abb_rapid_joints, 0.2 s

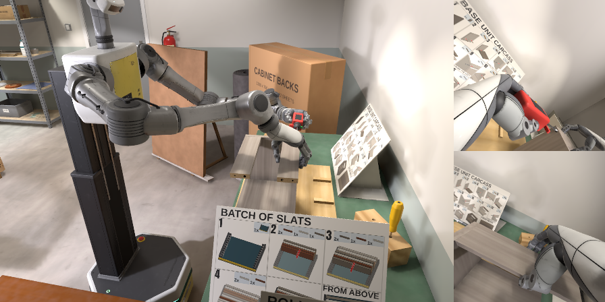R joints 69 59 -68 92 62 -53 60, 791 -257 1012, 1 21 -98, 100 -2 0, 53, tips 13 17 134, 25 86 135, 7 87 135, -11 87 131. L joints 41 22 -8 68 104 -44 22, 811 101 1004, -1 -100 6, -100 1 1, 35, tips 14 -25 133, 19 -77 135, 5 -76 135, -13 -64 130. Torso joints 860. Base. Camera 798 -1183 1509, -20 87 -45, 98 21 -3
T_ROB_R: MoveAbsJ [69.4,59.2,-68.4,91.6,62.4,-53.3,60.1], vmax, fine, tool0;
T_ROB_R: g_MoveTo 53.2;
T_ROB_R: Set_thumb [13.1,17.3,133.9];
T_ROB_R: Set_index [25.3,86.3,135.3];
T_ROB_R: Set_middle [6.7,87.1,135.3];
T_ROB_R: Set_ring [-11.0,87.5,131.1];
T_ROB_L: MoveAbsJ [40.7,21.7,-7.6,68.2,104.0,-43.8,22.2], vmax, fine, tool0;
T_ROB_L: g_MoveTo 35.1;
T_ROB_L: Set_thumb [14.5,-25.5,133.5];
T_ROB_L: Set_index [19.4,-77.4,135.3];
T_ROB_L: Set_middle [4.5,-76.1,135.4];
T_ROB_L: Set_ring [-12.8,-64.0,129.5];
Set_torso [860.3];
Set_base [0.0,0.0,0.0];

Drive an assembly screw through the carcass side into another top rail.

T_ROB_R: MoveAbsJ [69.3,59.1,-68.3,91.8,62.5,-53.2,60.2], vmax, fine, tool0;
T_ROB_R: g_MoveTo 38.3;
T_ROB_R: Set_thumb [19.1,71.3,111.9];
T_ROB_R: Set_index [22.9,54.0,126.4];
T_ROB_R: Set_middle [6.2,68.4,130.9];
T_ROB_R: Set_ring [-10.9,79.7,130.2];
T_ROB_L: MoveAbsJ [40.6,21.6,-7.5,68.5,104.0,-43.7,22.0], vmax, fine, tool0;
T_ROB_L: g_MoveTo 20.0;
T_ROB_L: Set_thumb [14.5,-75.5,109.5];
T_ROB_L: Set_index [21.4,-43.3,122.5];
T_ROB_L: Set_middle [5.4,-56.1,127.4];
T_ROB_L: Set_ring [-12.6,-67.2,130.7];
Set_base [0.0,-0.1,0.0];
